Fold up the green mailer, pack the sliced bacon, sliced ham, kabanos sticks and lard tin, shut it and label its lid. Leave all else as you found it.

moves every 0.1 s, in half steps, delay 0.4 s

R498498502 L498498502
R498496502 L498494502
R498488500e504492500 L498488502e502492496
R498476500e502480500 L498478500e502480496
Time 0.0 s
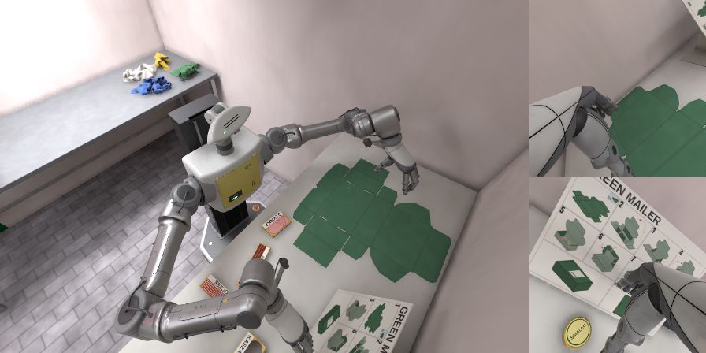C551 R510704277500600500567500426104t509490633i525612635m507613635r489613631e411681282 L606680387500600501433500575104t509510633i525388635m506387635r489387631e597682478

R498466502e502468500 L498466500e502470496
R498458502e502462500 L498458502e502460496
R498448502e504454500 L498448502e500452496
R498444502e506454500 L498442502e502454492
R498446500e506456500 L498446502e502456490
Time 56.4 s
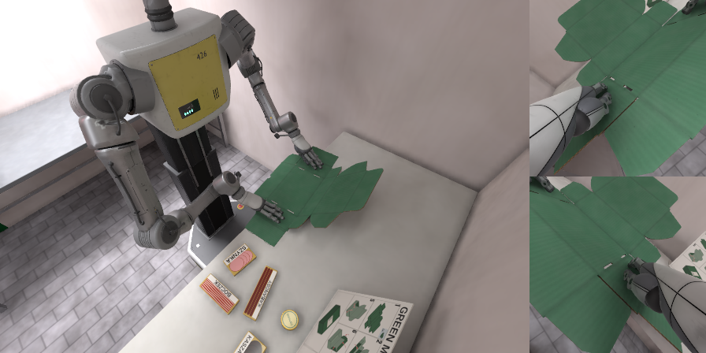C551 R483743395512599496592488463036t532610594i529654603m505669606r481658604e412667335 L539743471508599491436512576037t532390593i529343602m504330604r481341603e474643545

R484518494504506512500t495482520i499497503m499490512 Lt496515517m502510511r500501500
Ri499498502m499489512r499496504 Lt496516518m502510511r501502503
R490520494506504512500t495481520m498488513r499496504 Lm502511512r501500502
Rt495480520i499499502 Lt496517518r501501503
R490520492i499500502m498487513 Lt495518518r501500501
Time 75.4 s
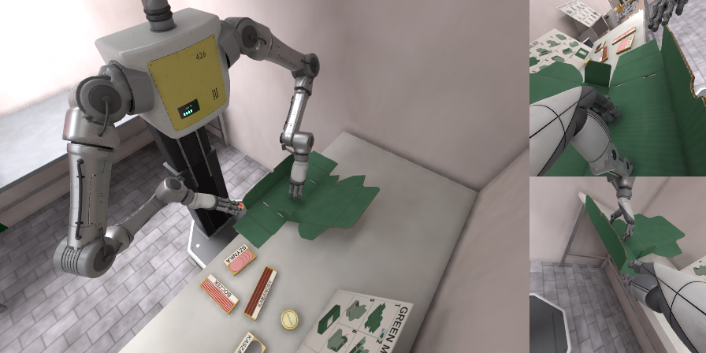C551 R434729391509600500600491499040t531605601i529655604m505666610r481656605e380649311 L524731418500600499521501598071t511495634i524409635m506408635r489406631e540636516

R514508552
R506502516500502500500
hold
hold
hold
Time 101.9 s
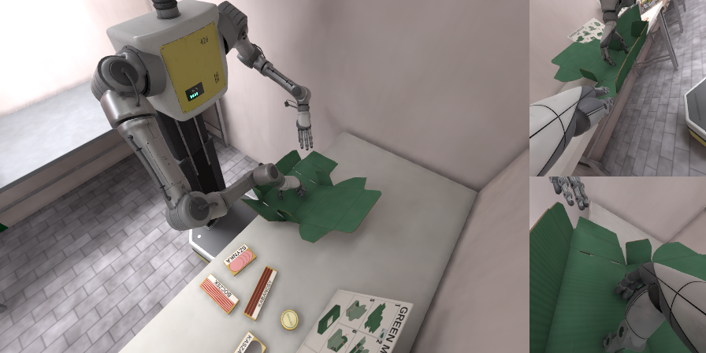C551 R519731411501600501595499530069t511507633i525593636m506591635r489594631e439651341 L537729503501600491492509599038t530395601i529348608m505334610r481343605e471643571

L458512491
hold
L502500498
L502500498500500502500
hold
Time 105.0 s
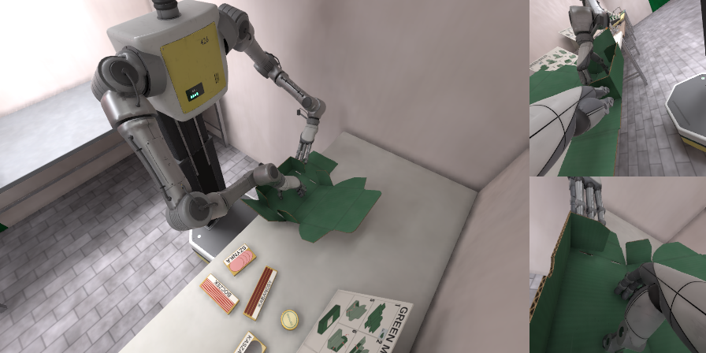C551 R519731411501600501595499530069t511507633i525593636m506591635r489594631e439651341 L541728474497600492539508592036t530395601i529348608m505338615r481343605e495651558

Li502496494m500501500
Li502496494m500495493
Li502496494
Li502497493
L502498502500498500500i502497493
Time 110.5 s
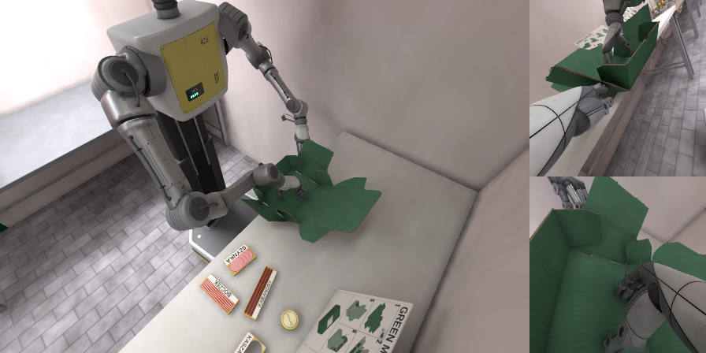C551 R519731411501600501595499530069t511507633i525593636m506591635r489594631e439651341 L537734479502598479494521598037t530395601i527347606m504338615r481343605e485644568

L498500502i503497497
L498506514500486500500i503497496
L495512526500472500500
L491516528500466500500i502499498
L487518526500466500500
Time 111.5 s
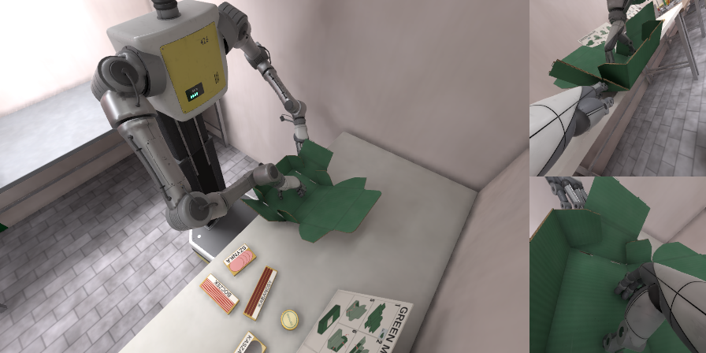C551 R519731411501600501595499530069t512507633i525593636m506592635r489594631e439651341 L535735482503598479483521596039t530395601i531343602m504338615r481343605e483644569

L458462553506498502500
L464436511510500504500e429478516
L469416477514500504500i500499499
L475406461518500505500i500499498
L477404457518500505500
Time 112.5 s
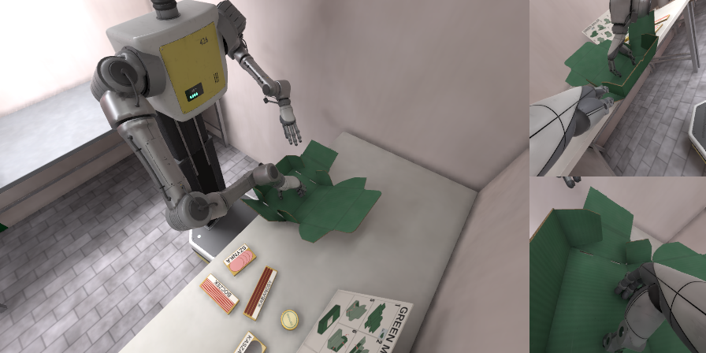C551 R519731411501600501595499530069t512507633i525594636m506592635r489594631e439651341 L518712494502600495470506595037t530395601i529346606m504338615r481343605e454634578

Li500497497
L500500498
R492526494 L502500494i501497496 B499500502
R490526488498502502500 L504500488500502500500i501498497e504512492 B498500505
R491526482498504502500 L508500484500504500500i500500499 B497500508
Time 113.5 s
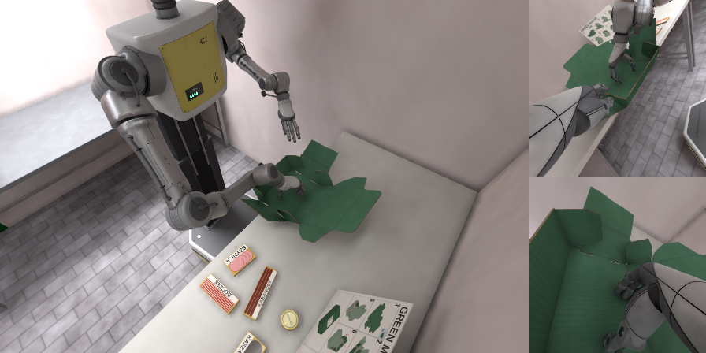C551 R519731411501600500595499531069t512507633i525594636m506592635r489594631e439651341 L516702490500600500470500595038t530395601i529345604m504338615r481343605e452637576

R489526456498510502500e480502489 L521498461500508500500 B493500523
R489526456500510502500 L523498459500508500500 B492499523
R489526456500510502500 L525498459498510500500 B492499523
R489526454498510502500 L523500459498510500500 B492500523
R489526456498510502500 L521500459500508500500 B492500523
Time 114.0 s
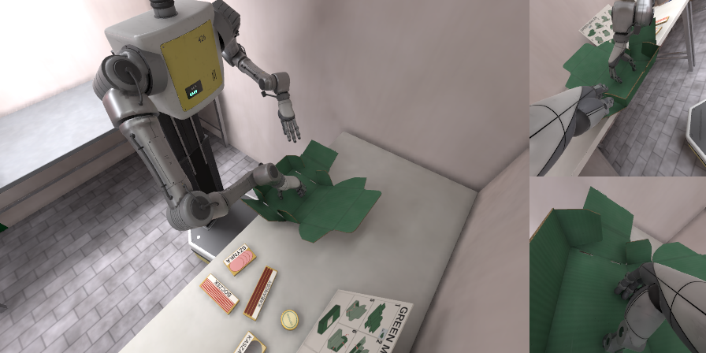C551 R519731411501600500595499530069t512507633i525593636m506592635r489594631e440650341 L516703490500600500470500595038t530395601i529345605m504338615r481343605e452643577

R491526458498510502500 L521500461500508500500 B492500522
R491526462498508502500 L519498465500508500500 B493500521
R489526466500508504500 L517498468500508500500e533520479 B494500518
R491526470500508504500 L517500472500506500500e527518481 B495500516
R491526474498506502500 L515500476498504500500 B495500513
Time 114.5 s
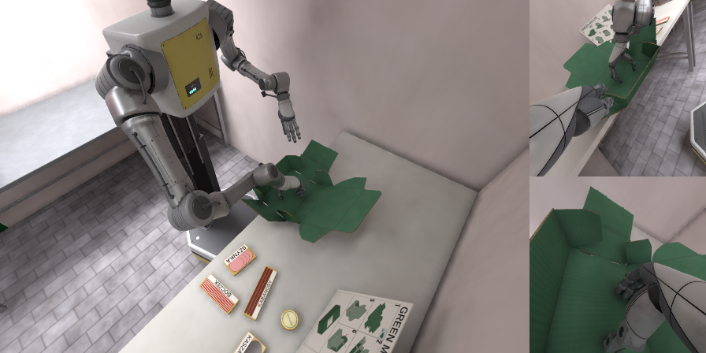C551 R519731412501600501595499531069t511507633i525593636m506591635r489594631e442649340 L516703490500600500470500595038t530395601i529345605m504338615r481343605e451649577

R491526480498504502500 L511500480500504500500 B496500511
R490526486 L506500488 B497500507
R490526492 L504500492 B499500504
hold
hold
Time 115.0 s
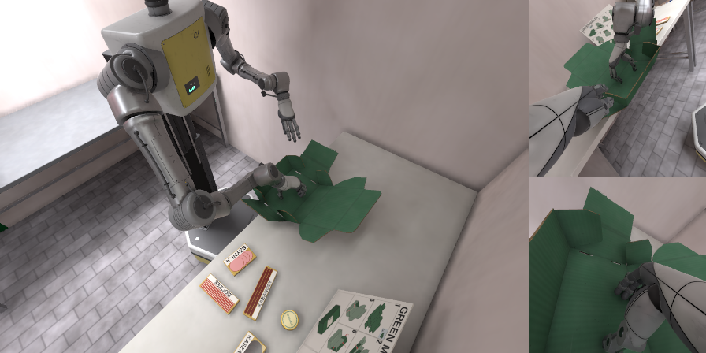C551 R519731412501600501595499531070t511506633i524592636m506591635r489594631e443648340 L516703491500600500470500595038t530395601i529345605m504338615r481343605e450653577

hold
hold
R500500500500500500500 Lt499502503i500502502
Lt495522520i499511511m501502501r501503503
Lt487558534i497523521m501519513r503512512
Lt482593530i497532524m502536518r506528521
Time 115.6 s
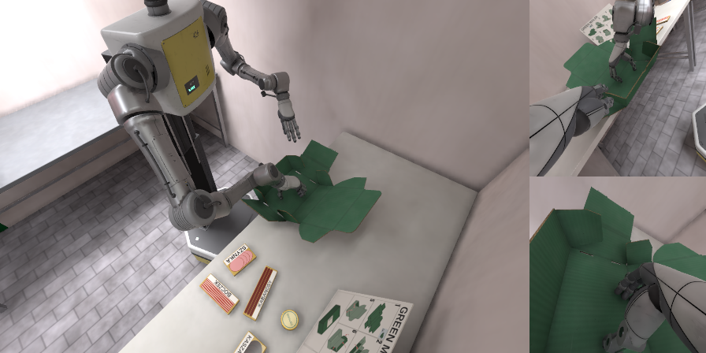C551 R519731412501600501595499531070t511506633i524593635m506591635r489594631e443647340 L516703491500600500469500595038t530395601i529345605m504338615r481343605e449654576

Lt484591513i497531519m502539515r506530519
Lr505529514
Lt496528495m500514502r502518506
Lm500507500
Li500499500
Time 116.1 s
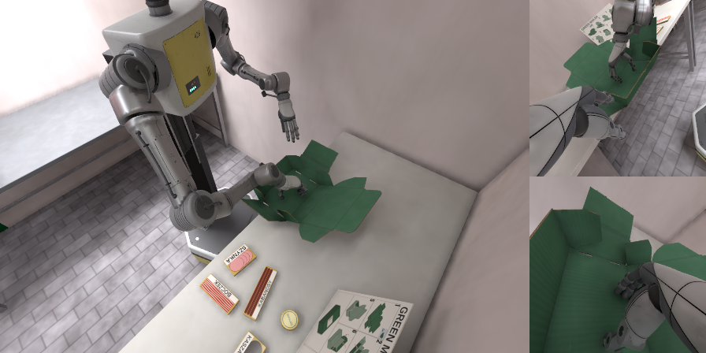C551 R520731412501600501595499531069t512509634i525593636m506593635r489594631e443648340 L516703491500600500469500595081t515466638i526373629m506367632r485363622e449654576

R502506490
R511514474500500502500 Lt500501500
R521520461
R529520453
R527520459
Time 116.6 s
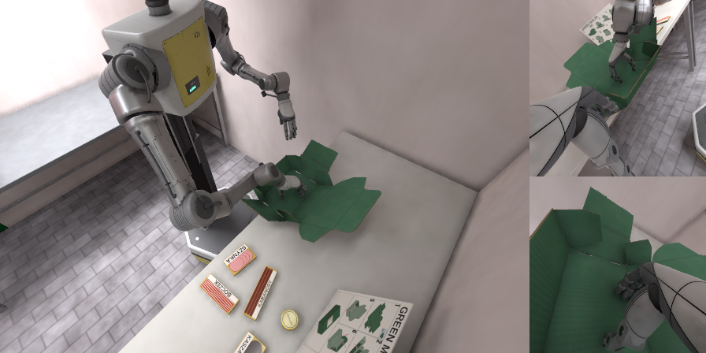C551 R519731412501600501595499531068t512509634i525593636m506593635r489594631e443648340 L516703491500600500469500595104t509510633i525388635m507387636r489387631e449654576

R515520472
hold
R496518490
hold
hold
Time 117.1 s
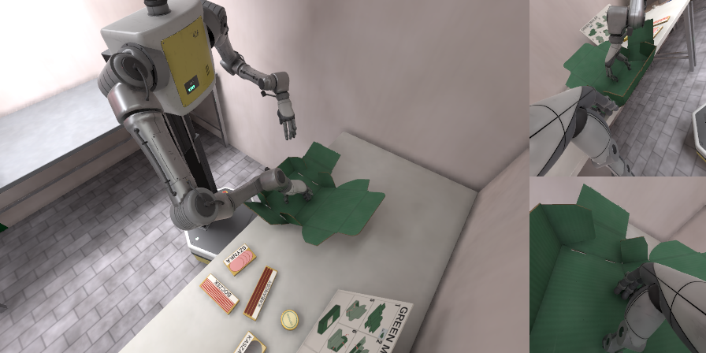C551 R525731405501600501595499532070t511506633i526593636m506592635r489594631e445644339 L516703491500600500469500595104t509510633i525388635m507388635r489387631e449654576

hold
R494492494 L514510504488494508500t500497501i500504501m500503500r500504500
R494462494498500502500t500506501i499497500m500497501r500492500e511470478 L528522509476486515500t501495501i500506501m500505500r500505500
R498424498t501515500i499491500m500492500e519450467 L534528513471482517500r500505500
R498402500t502527497i499485499m500489499e521438463 L530528517471482517500t500497500m500503500
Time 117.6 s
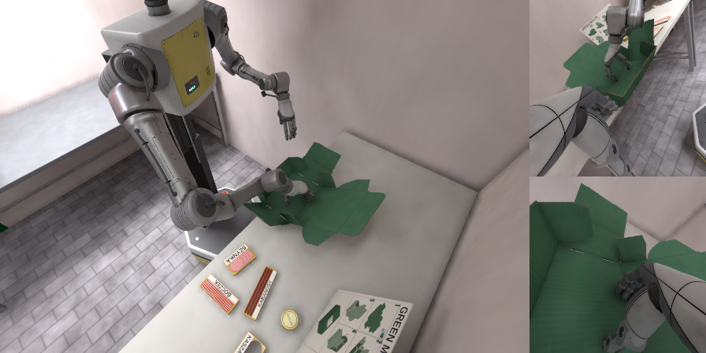C551 R526731404501600501595499531071t511506633i525594636m506592635r489594631e446644338 L516703491500600500469500595104t509510633i525388635m507388635r489387631e449654576

R494394498500498500500t500499500i500501500m500499500r500499500e519432461 L528528517469482517500t500493501i500503500m500502500
R492400490500494502500t499493500i501503500m500499500r500497500e517426459 L530528515469482517500t500500499i500500499m500501500
R487430466504484504500t499492501i501502500m500498500r500494500e505420452 L530532513471484517500t500496501i500502500m500502500
R484462439508472506500t501504500i500493500m500492500r500491500 L532532513471484517500t500503499i500498500m499500500
R480484425510466508500t501509500i500490500m500490500r500490500 L532530511471482517500m500499500
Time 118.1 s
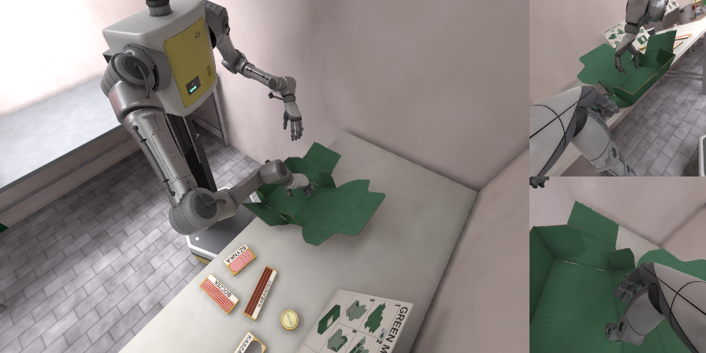C551 R526716403500600500595500531040t515527633i524582635m506584635r489587631e448636332 L523709492488597478457514589095t510505634i525394636m507393635r489393631e450653578

R478494423512466508500t502510500i500489500m500494500r500495500 L530530511471482517500m500499500
R478500425512466506500t501503500i500494500m500495500r500496500 L530532511471484517500
R478502425512466506500t500502500i500495500m500497500 L534532505471484517500
R480502425512466506500t500502500m500499500r500498500 L542534485473484517500
R482498427510468506500t501516496i499490497m500496498 L553532462478486515500
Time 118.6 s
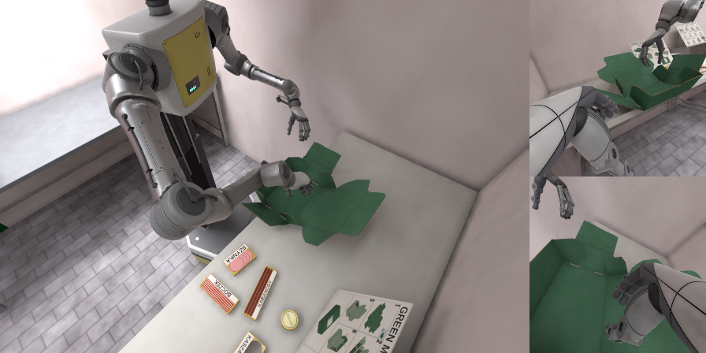C551 R522703392495600505587502550039t514523634i525580636m506577635r489576631e448615320 L531717495478584451440528575094t510504634i525394636m506393635r489393631e453655575

R492496450504480504500t500500501i500499500m500499500 L558524436488492508500
R497496476500492504500t500499500i501500500m500501500 L554516424
Rt499494501i501504501m500501501 L532506445
Rt500498500 L509500478
R494498502500500500500
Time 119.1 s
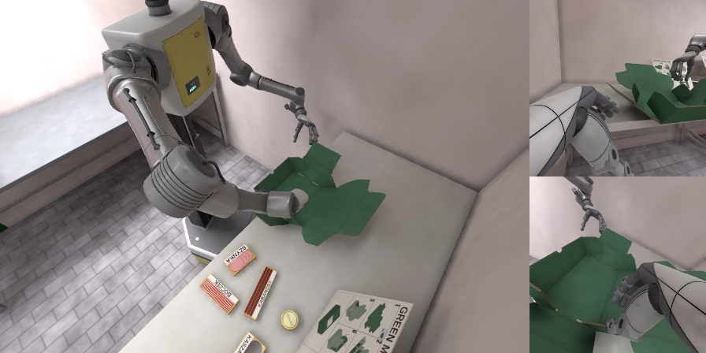C551 R517703374489599512568499573020t516534632i524569634m506572634r489573631e458588319 L542725490475566430427534559095t510505633i525393636m506393635r489393631e461663563

L496498502
hold
hold
hold
R496500500
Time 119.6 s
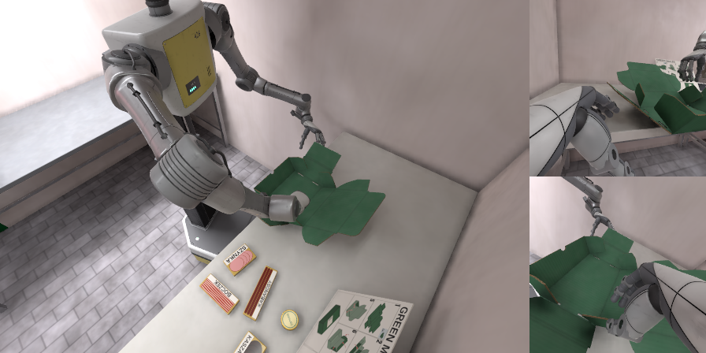C551 R516703373487598512567500574028t515528634i525572635m506573635r489573631e462583321 L548726480475567430427534559095t510504633i525393636m506393635r489393631e468666554

R494498500
hold
hold
hold
R498522500
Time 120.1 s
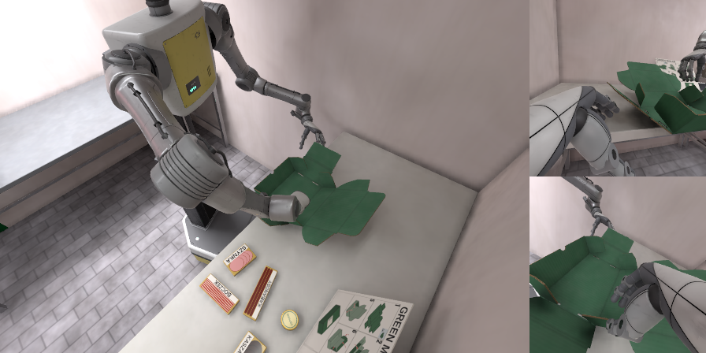C551 R516703373487598512567500574028t515528634i525572635m506573635r489573631e462583321 L548726480475567430427534559095t510504633i525393636m506393635r489393631e468666554

R496546498
R496558498 L498498500
R496552498
R498532500
hold
hold
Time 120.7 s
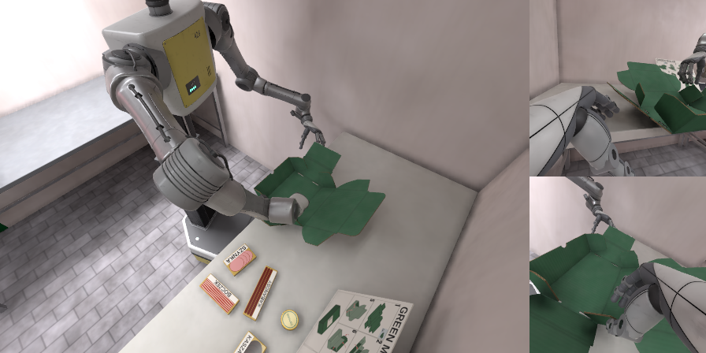C551 R516708372487598512567500574028t515528634i525572635m506573635r489573631e463587322 L548726480475567430427534559095t510504633i525393636m506393635r489393631e468666554

R496498500t500501500i500499500m500499500r500498500
Rt501504500i500496500m500496500r500495500
Rm500495500r500495500 L498498500
Ri500496500m500495500r500495500
Rt500503500i500496500m500495500r500495500
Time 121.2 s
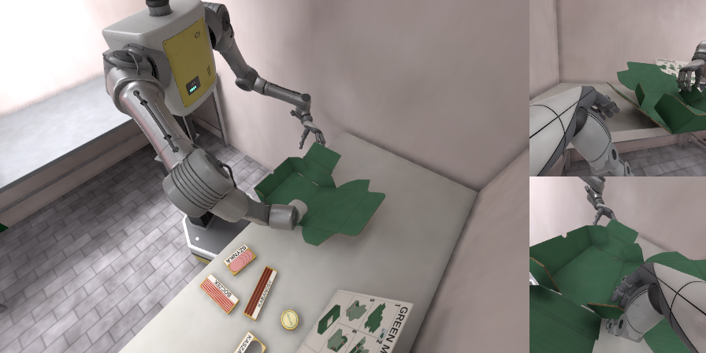C551 R516715372487598512567500574028t515528634i525572635m506573635r489573631e463594323 L548726480475567430427534559095t510504633i525393636m506393635r489393631e468666554

Ri500496500m500495500r500495500
Rt500503500i500496500m500495500r500495500
Rt500503500i500495500m500495500r500495500
Rt500503500i500495500m500495500r500495500
Rt500503500i500495500m500495500r500495500
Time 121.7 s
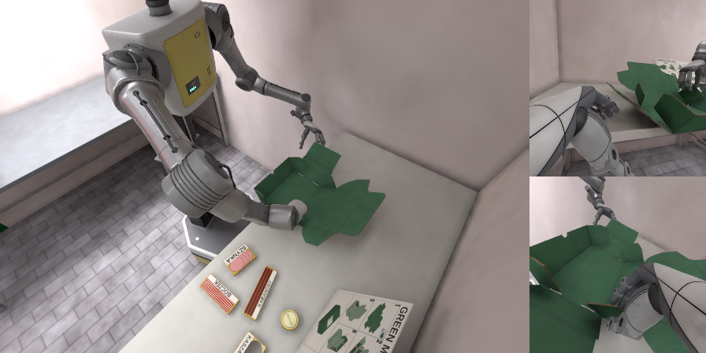C551 R516715372487598512567500574018t516533634i525567635m506566635r489566631e463594323 L548726480475567430427534559095t510504633i525393636m506393635r489393631e468666555

Rt500501500i500495500m500495500r500499500
Rt500499500i500495500r500500499
Rt501507498i499497499m500499499r500497499
Rt502521493i497492496m500496497r500496499
Rt504532486i497487492m500493495r500496498
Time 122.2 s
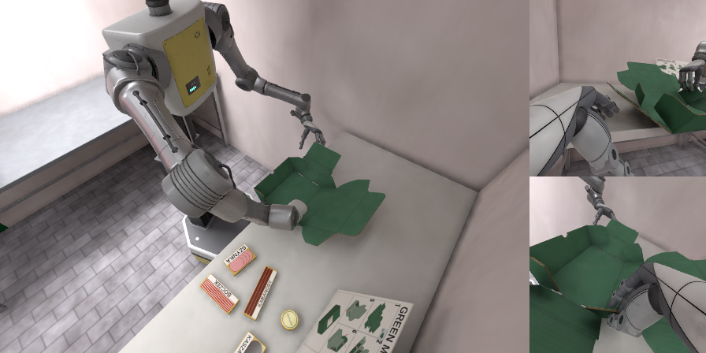C551 R516715372487598512567500574007t516536634i525560635m506559635r489560632e463594323 L548726481475567430427534559095t510504633i525393636m506393635r489393631e468666555

Rt503530486i497486492m499490494r500494497
Rt503528487i497483491m499489494
Rt502527488r500497499
R498500500t502527488i500481491m500490495
R498508500t502527487
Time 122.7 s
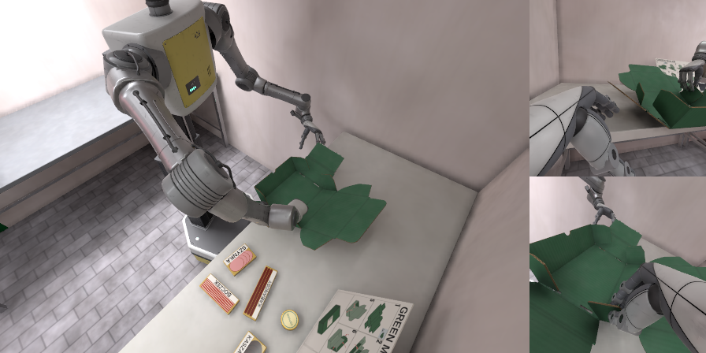C551 R516715372487598512567500574000t517542633i524555634m507557635r489558631e463594323 L548726481475567430427534559095t510504633i525393636m506393635r489393631e468666555

R496516502498500498500t501526488i499481491 L498496498500500498500
R488518514490500490500t501526488 L494480486498496486500
R477516523483500481500t503528486i498483492m500492496 L489464474499492476500
R471516523477500475500t503528486r500499500 L479454467505490474500
R471516519475500473500t503528486i494484492 L473452465511490478500
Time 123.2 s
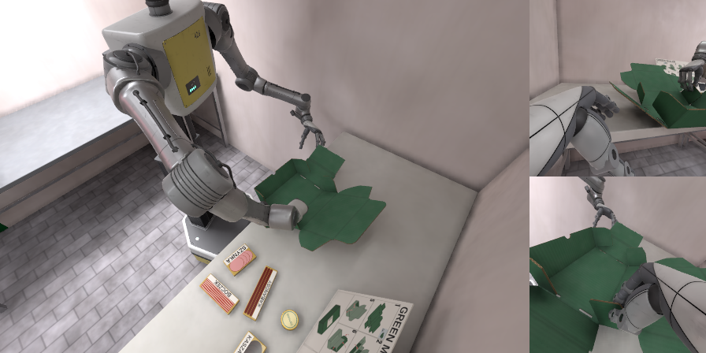C551 R516715372487598512567500574000t517543632i522556634m506556634r489555630e463594323 L548726481475567430427534559095t510504633i525393636m506393635r489393631e468666554

R477516521477500473500t503529486i492486493r500499500 L471454465514490484500
R481518521479500475500t503528487i494484492r500498499 L469458467516490486500
R483518522483500481500t502526488i500481491m499491496 L467460465516490484500
R481518519486500486500t502526488 L463462461516488484500
R481518517490500490500t502525488i502479490r500499500 L459466457516488484500
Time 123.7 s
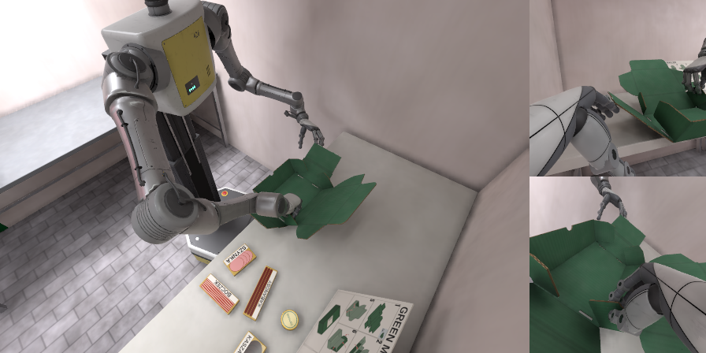C551 R513715377503600497567500574000t517543632i527556635m507555634r489555630e441613316 L545718475491572431430545556095t510504633i525394636m506393635r489393631e458667557

R481520519494500492500t501525488 L457470455516488484500
R481520517496500494500t501525488i500479490 L457478457518488487500
R484520516t501525488i498480490r500499500 L463482461518490487500e430518418
R484520516t500525488 L477490475i500499499e459508453
R486520516t500525489 L490496492504498496500e486502484
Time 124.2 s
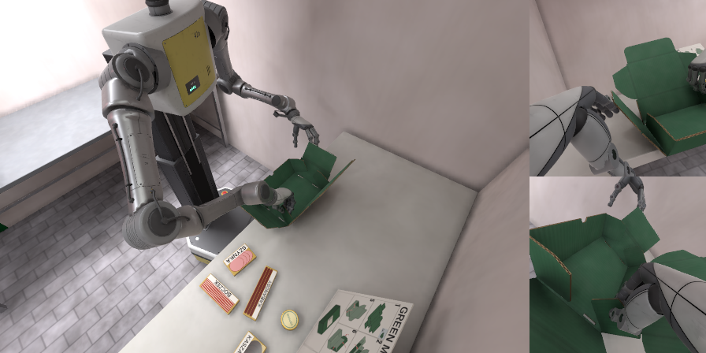C551 R510718382519597482567501574000t518545632i521558635m506555634r489553629e427630319 L537708466507582443430545555095t510504633i525394636m506393635r489393631e442670552

R490516514t500526488i495483492r500499500
Rt500527487i495485493 Li501499500
Rt503529486i494483492 L500502502
Rt503528487r500499500
Rt503528487
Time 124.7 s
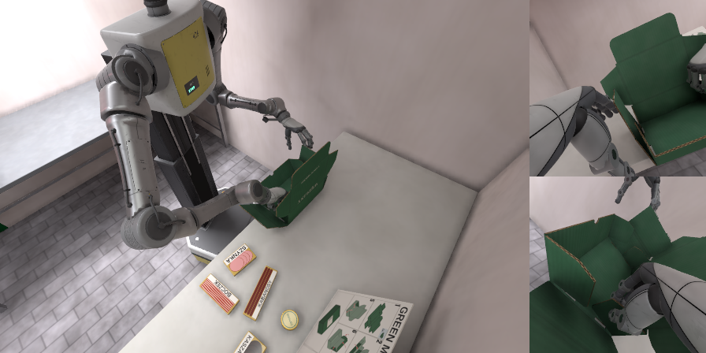C551 R506722385522595480567500574000t517543632i527557635m506554633r489552630e422636322 L530704458519586453430545555095t510504633i524394635m506393635r489393631e427674537

Rt503528487i503482492r500498499 Li500501500
Rt502528486
Rt502528487i502482491
Rt502527487
Rt501527487i499483492
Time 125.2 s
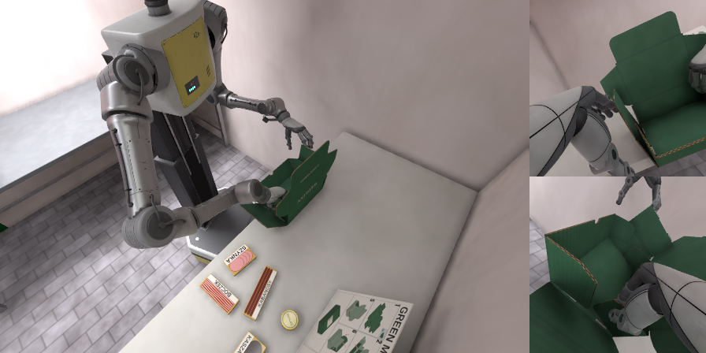C551 R506722386522596480567500574000t517543632i518556634m506554634r489552630e422637322 L530705459519586453430545555096t510504633i525392635m506393635r489393631e427674537

Rt501528487i497484493 Li501501501
Rt501528487i498484492
Rt501527487i501482491
Rt501527487i501481491 L498498502i500501500
Rt501527487i501482492 L490496490e502500502
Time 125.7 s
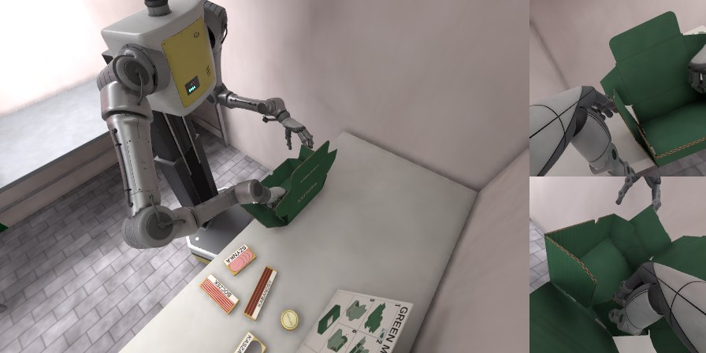C551 R506722386522596480567500574000t517543632i523557635m506554634r489552630e422637322 L530705459519586453430545555095t510504633i525393635m506393635r489393631e427674537

Rt500528487i498484493r500499500 L477492469500502500500e500500504
Rt500528487 L463492457502504500500e498498502
Rt500527487i501482491 L459498453e492498500
Rt500527487r500498499 L459510455i501498500e492498500
Rt500527487 L461524459e490500498
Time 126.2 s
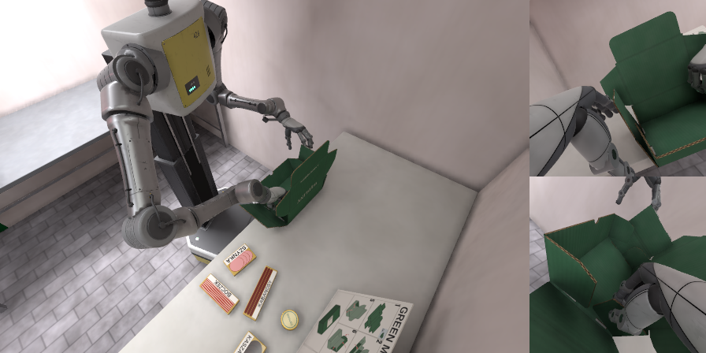C551 R506722386522596480567500574000t517543632i523557635m506554634r489551630e422637322 L530704458519586453430545555095t510504633i525394636m506393635r489393631e427674537

Rt499527487i502481491 L471538473
Rt499527487 L484548490t500498500i502499500r500501500
Rt499527487 L496540498i501504500m500503500r500503500
Rt499527487i500483492 L502522500t500494501i499505501m500501500r500505500
Rt498527487i499484493m499492496 L504508500t500484501i498511502m500505500
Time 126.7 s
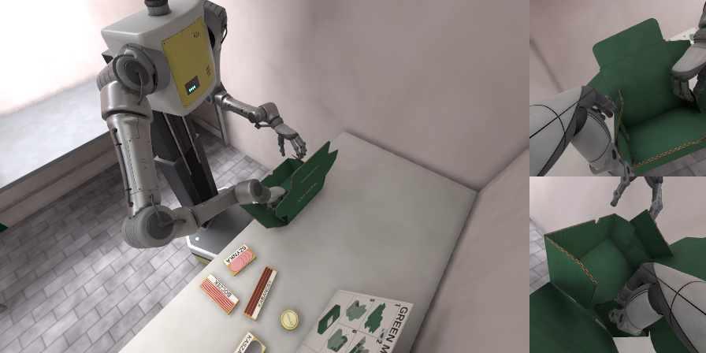C551 R506722387522596480567500574000t517543632i519556634m506554634r489551630e422637322 L521706447519587454431545556095t510504633i524393636m506393635r489393631e425674537

Rt498527487 L506506500t501471500i498519503m500509500r500504500
Rt498527487i500483492 L506506498502500502500t501475499i498519502m500510500
Rt498527487i501481490 L506504498t501471496i498524501m500512500r500503500
Rt497527487i502480490m501493496 L504500500t499486497i499515500m500506500
Rt497527487i500482491 L502498500t500488496i500516499m500513499r500504500
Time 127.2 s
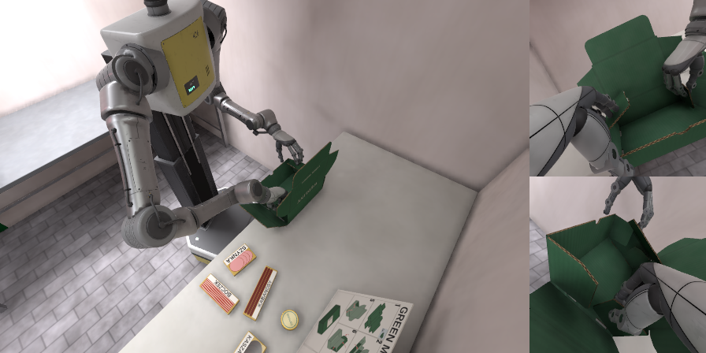C551 R506722386522596480567500574000t517543632i521557635m506554634r489551630e422637322 L519712445519586452431546556089t511497634i526391635m506394635r489397631e424674536

Rt497528487i498487494r500499500 L502498500t498498498i500512498m500509499
Rt497528487i498488495m499492496 L504500500t497507501i500508499m500507500r500507500
Rt497528487i496492497 L506502500t496520503i500498500m500498501
Rt497528486i497489495r500498499 L506504500t497517503i500498500m500499501r500508500
Rt497528487i497488495m500493497 L506504498t498511501m500500501r500506500
